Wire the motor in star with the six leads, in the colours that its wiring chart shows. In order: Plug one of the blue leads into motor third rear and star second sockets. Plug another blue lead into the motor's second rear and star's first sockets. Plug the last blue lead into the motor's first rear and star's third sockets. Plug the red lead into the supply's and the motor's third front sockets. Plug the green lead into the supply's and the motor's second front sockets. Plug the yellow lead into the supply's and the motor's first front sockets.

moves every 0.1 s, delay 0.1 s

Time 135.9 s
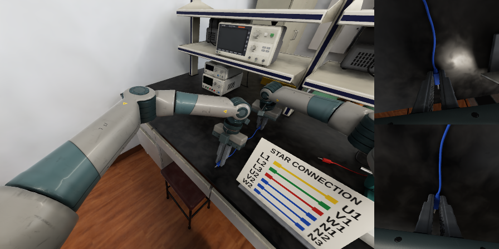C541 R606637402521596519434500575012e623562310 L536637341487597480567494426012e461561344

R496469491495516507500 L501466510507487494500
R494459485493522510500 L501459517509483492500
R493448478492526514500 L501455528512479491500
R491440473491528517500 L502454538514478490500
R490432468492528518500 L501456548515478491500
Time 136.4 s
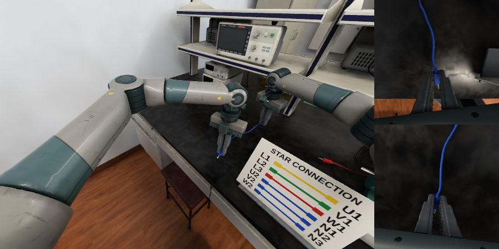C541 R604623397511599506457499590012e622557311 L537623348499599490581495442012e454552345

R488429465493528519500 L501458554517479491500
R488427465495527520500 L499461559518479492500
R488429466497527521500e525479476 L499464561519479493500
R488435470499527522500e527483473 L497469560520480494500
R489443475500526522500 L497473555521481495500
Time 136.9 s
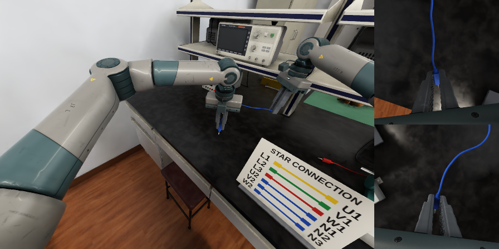C541 R600594383484599500496500600012e630547304 L537607371510598516595495468012e447541344

R491457483501523520500 L496479546520483497500
R493471490502519517500 L496484535517486498500
R495484495501512512500 L497491521512491499500
hold
hold
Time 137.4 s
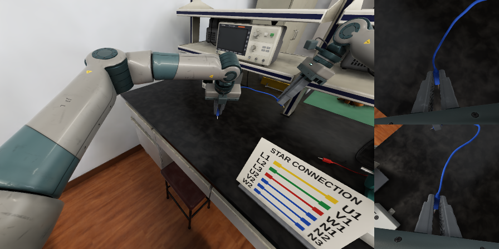C541 R597579378461592509525501597012e640544293 L536599388508591540599497488012e447534344

hold
hold
hold
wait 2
B499500495
B497500485
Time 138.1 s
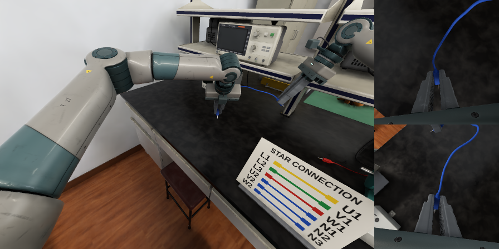C541 R597579378460591509525501597012e641545293 L536599388508591542599497488012e447534343

R500498498 B494499474
B492499464
B490499455
B488499446
B486499438
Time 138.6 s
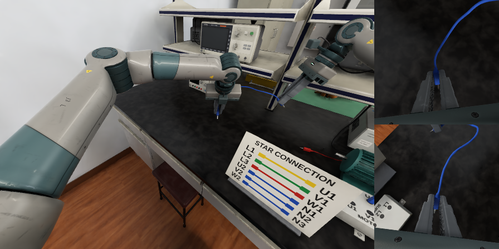C541 R597579378460591509525501597012e641545292 L536599388508591542599497488012e447534343

B485500431
B484500426
B483499423
B482499420
B482499419
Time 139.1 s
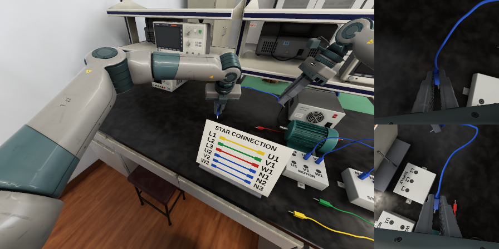C541 R597579378460591509525501597012e641545292 L536599388508591541599497488012e447534343

B482499420
B483499422
B484500425
B485500431
B486499437
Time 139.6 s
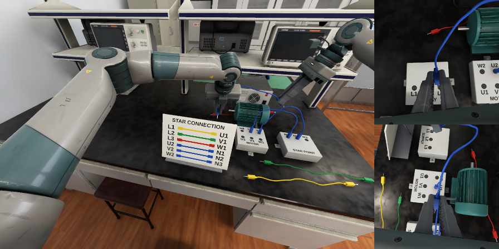C541 R597579378460591509525501597012e640545293 L536599388507591542599497488012e447534343

B488499444
B490499453
B492499463
L498499500500500499500 B494499473
B496500483
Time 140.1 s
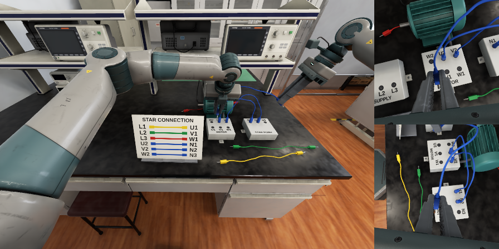C541 R597579378460591509525501597012e640545293 L536599388507591542599497488012e447534344

hold
hold
hold
hold
hold
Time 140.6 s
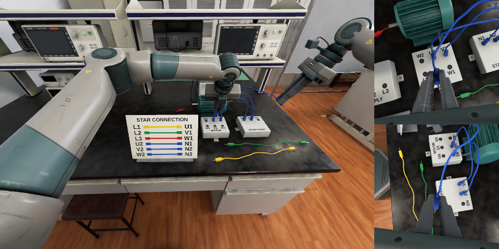C541 R597579378460591509525501597012e641545293 L536599388508591542599497488012e447534343

hold
hold
hold
R498499501501505504500 L497498505505497500500
R498500504503510509500 L496498511509493500500
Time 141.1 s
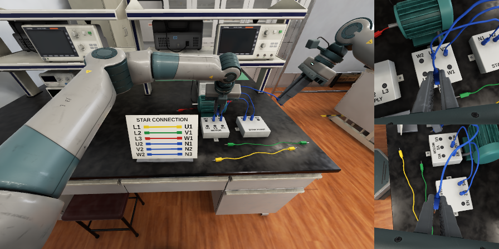C541 R597579378460591509525501597012e641545293 L536599388508591542599497488012e447534343

R500506510505515514500 L495499516515489500500
R501514516507518517500 L493503519518487500500
R503525523509520519500 L491508520522486501500
R504534529511521520500 L489513520523485502500
R505541533513521520500 L489517517524486503500
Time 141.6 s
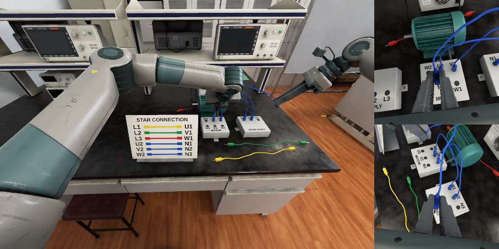C541 R598583383448582525544501590012e647553286 L534600395500580559600498502012e450534343

R507545535514521520500 L488519516525486504500
R507546536516520519500 L488519514525486505500
R507545536517520519500 L488519512525486506500
R505541534518519518500 L489516511525487506500
R504535530518519516500 L490513509525488507500
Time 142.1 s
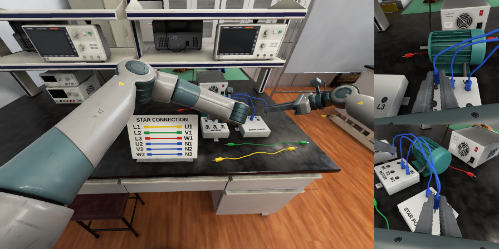C541 R600604400439554558570502571012e651572276 L529609403479551583597500524012e462542343

R501524523517517514500 L491508507523490507500
R500515517515514511500 L492505505519491507500
R499507509510509507500 L494501503512494504500
L497499501506497502500
hold
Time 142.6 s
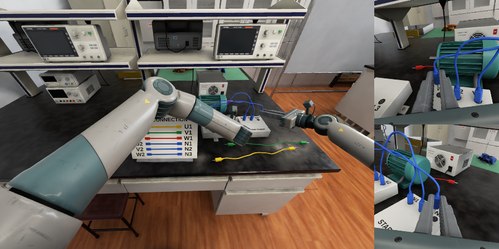C541 R601613408445531578582502557012e650588271 L526613406465526590593500536012e476553340

L498499499
hold
hold
R500505499 L499506499
R501510499 L499512499
R501513499 L499514499
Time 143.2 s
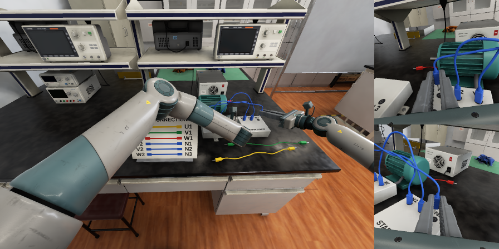C541 R601613408446529579583502556012e650589271 L526613406464524590593500537012e476554340

R500511499 L499512499
R499511499 L499511499
R499511499 L498512499e505509498
R499508499 L498509499
L499505499
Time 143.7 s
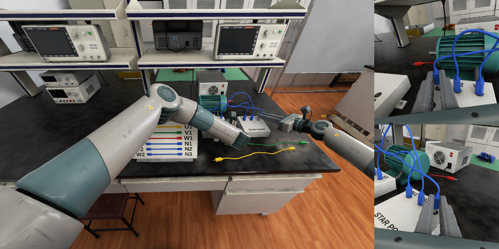C541 R602619408446529579583501556012e648593270 L526619406464524590593500537012e478558339

hold
hold
hold
hold
R499508499500500500500 L499508499
R499514499 L499514499
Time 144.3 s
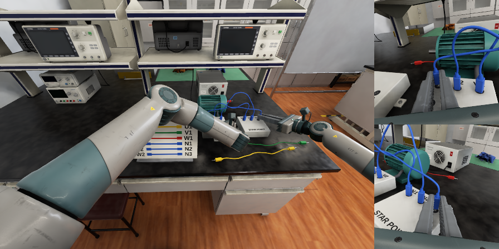C541 R602620408446529579583502556012e648594271 L526620406464524590593500537012e478559339

R499519499 L499518499
R499521499 L499520499
L499518500
hold
hold
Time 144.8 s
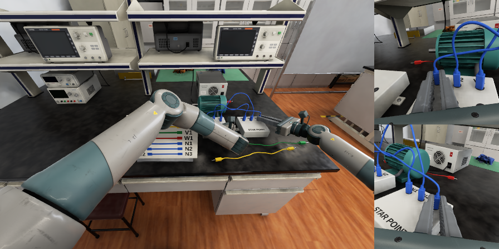C540 R602622410446526580583501556012e646599272 L527622407464521591593499537012e480562340

R499515500 L499515500
R499508500 L499508500
R499501500 L499501499
R499500500 L498499499
hold
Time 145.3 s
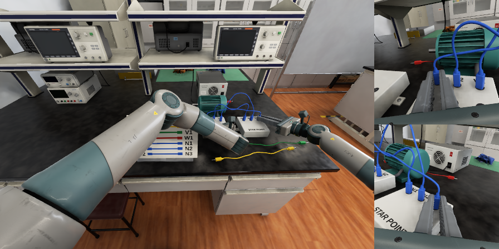C540 R602622410446526580583501556012e647598272 L527622407464521591593499537012e480562340

R499499499
hold
hold
R499499499500500499511 L499499499500500500511
hold
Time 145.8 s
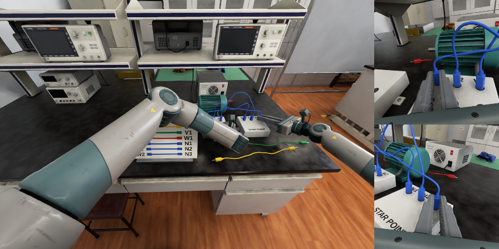C541 R602622408446528579583502556012e647596270 L526622406464524590593499537012e478560339

hold
hold
hold
L499499498
R500498497 L500498496
R505494490499500500500e506492494 L503493488499501499500
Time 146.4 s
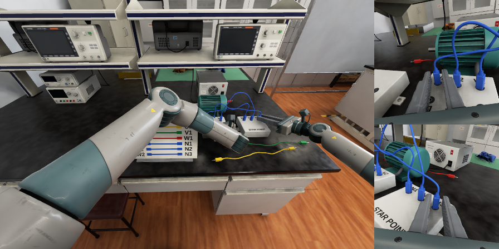C541 R602622408446528579583501556023e647596270 L526622406464523590593500537023e478560339

R509489483498499499500 L508487479498502499500
R507486482495496496500 L511478474494505498500
R500485486492492493500 L513471474489509497500
R491480490488489490500 L513465479483514496500
R484474492485486488500 L513462485480517496500
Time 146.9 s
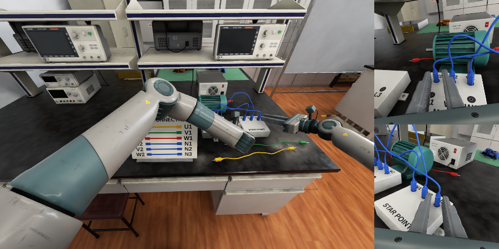C541 R603618403443536574580501560023e651589268 L530615398472532590595500530023e476554340

R477463492483485486500 L513460492478519497500e456451506
R472456491483484484500 L513460498477521498500e454456504
R468450491484484482500 L511462505476521500500e455462502
R466447490485484482500 L509466510477522501500e459471501
R465447490487484482500 L506472513479521502500
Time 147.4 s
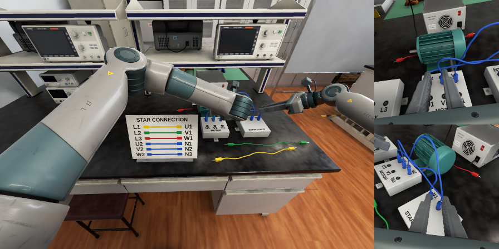C541 R593602400440563550564501576023e649571281 L536599396497561579600503502023e458534342

R467450490488484483500 L504477514481520503500
R469455490489485483500 L502482513482519504500
R472460489490485484500 L500486512483519505500
R476467488492486485500 L499491509485518506500
R481474489493488486500 L497494506487516506500
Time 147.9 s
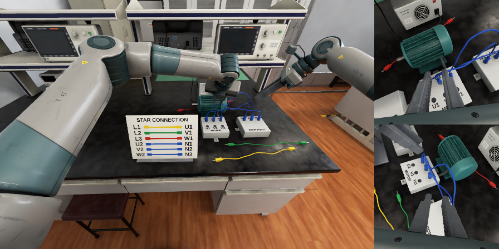C541 R581583396449583525546501589023e637552298 L538591402512580558596506472023e448528342

R488483492496492490500 L497497503492511504500
L498498500
hold
R499498498
hold
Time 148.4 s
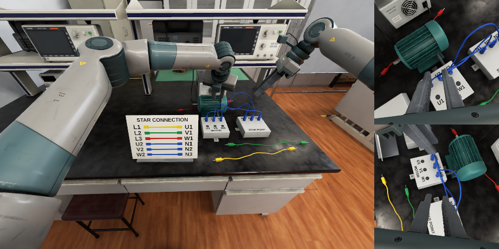C541 R578578393457589517538501593023e630543304 L537591403515586549592507460023e447528342

hold
hold
B501500500
B506502502
B516507506
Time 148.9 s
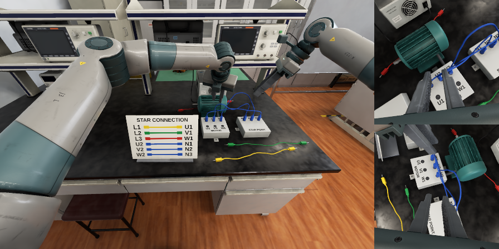C541 R577577394457589517538501592023e630543304 L537590403515586549592507460023e447528342

B528512511
B537515514
B542517516
B544518517
R500497496 L501496496500500500500 B541517516
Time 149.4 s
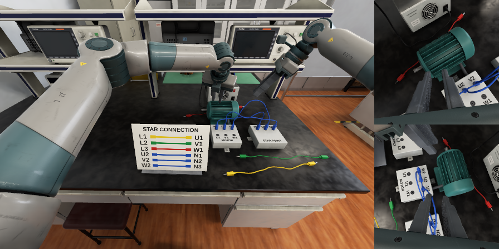C541 R577578394457589517538501592023e630543301 L537591403515586549592507461023e448529339

L500496496 B535515514
B527511511
B516506507
hold
hold
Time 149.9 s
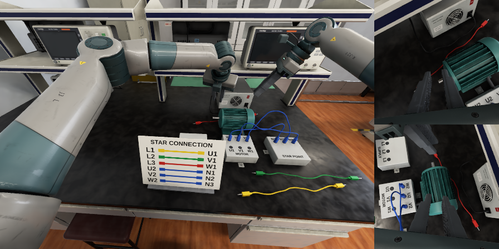C541 R577578393457589516538501592023e631543302 L538591402515586548592506460023e447528340

hold
hold
hold
hold
hold
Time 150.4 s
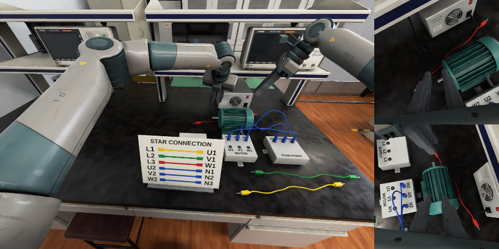C541 R577578394457589517538501593023e630543304 L537591403515586548592507461023e447528342

hold
hold
hold
hold
R495494495498496496500 L497501500497505502500
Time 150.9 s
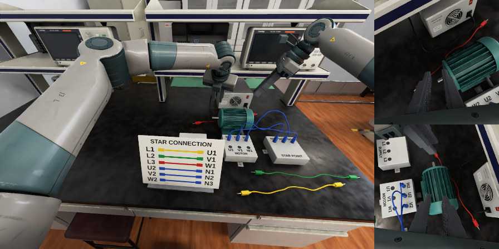C541 R577578393457589517538501592023e630543304 L537590403515586549592507461023e447528342

R491489490497492491500 L494502500493510505500
R486485485496488486500 L489507502490514508500
R483484481496486483500 L485512503488517510500
R483485478496484481500 L481518505487520512500
R484486475496483481500 L478523506487521513500
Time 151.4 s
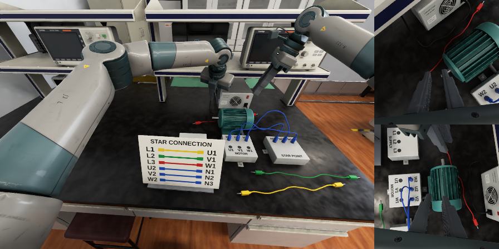C541 R574574390467594509527500596023e624538308 L535593404514591538585509448023e448530342

R485489474496482480500e475474510 L475529507488522514500
R486491474497481479500e477468505 L473534507489523515500
R487493475499480478500e478463502 L473538508490524516500
R489495477500480478500e479464500 L473540508491524516500
R492499481501480479500e481467498 L477541507492524516500
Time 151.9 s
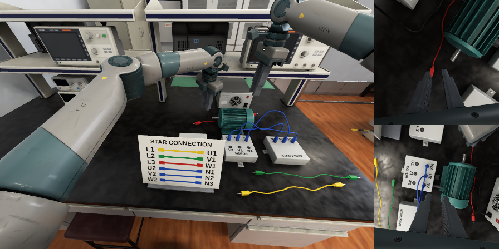C541 R568570379495600500501500600023e615525310 L525606407503598518561513422023e455539343

R495501485502481481500e483473499 L480541506494523516500
R498503490503482483500 L485536505495521514500
R499503494503485486500 L490530503497517512500
R500502497502490491500 L494519501498511508500
hold
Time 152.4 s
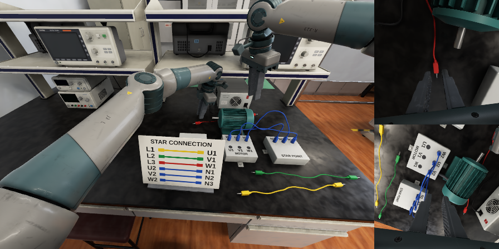C541 R566571374523597506472500596023e610514309 L517623410485598510528514405023e468550342

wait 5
L499499498
hold
hold
L498513500
L497526502500499500500
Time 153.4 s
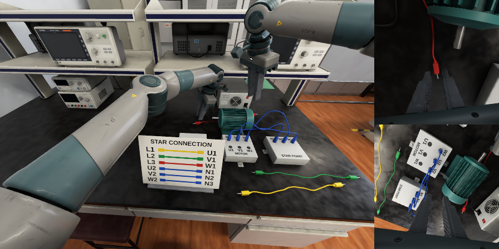C541 R567571374525597507470501595023e609514309 L517625411482598510525514404023e471551341

L497533503
L498527503
L498518501
L498511499
L498505499
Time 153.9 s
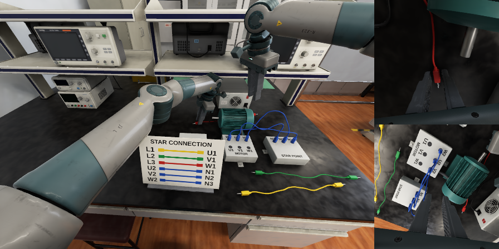C541 R567571374525597507470501595023e609514309 L517635412482598509526514404023e474559340

hold
hold
hold
L499499498500500500477
R498499499
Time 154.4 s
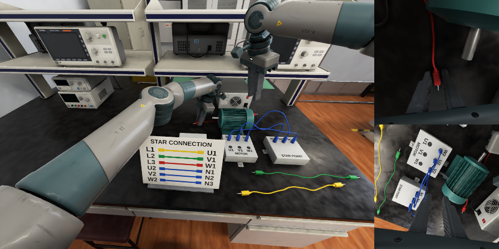C541 R567571374525597507470501595023e609514309 L517637413482598510526514404023e475560340

hold
L498500498
hold
hold
R494499502 L484496493
R488500506 L469493488
